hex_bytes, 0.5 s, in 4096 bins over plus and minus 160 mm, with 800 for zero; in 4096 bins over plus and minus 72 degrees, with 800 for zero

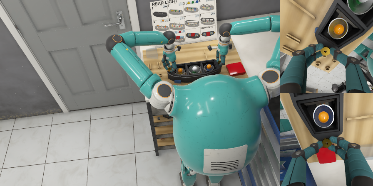R 332 1128 1048, 0 100 0, 1 0 100, 13, tips 0 -17 144, 12 16 146, -12 11 145. L 38 1127 1028, 0 100 -2, 58 -1 -81, 15, tips 0 16 146, 12 -16 146, -12 -16 146. Base. Camera 2099, -10 79 61, 99 12 0

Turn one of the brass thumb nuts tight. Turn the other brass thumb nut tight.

8038037FF804809E52FFF8008008008008008008008008008007FF7F98007FAE59FEC80080D8008008008008007EF806800800800
